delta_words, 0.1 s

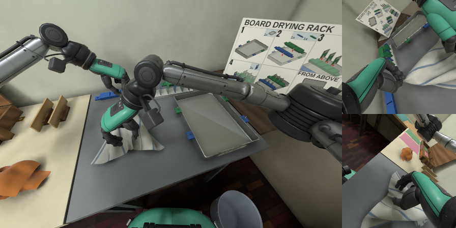R -137 310 168, 0 100 0, -96 0 -29, 26, tips 15 26 124, 24 67 126, 6 68 126, -10 40 66, -21 40 59. L -192 288 351, 1 100 0, -96 1 -28, 0, tips 13 -40 122, 25 -48 125, 5 -54 122, -10 -43 56, -22 -42 51. Base. Head 1 32. Camera 370, -1 76 65, 100 1 0

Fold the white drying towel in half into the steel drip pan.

R left 1 down 16 away 3 tipaway 0 open 17t500491500i500509500m500509500r500500500l500500500 L right 0t503490497i496509496m500501500r500500500l501500500 B500500500
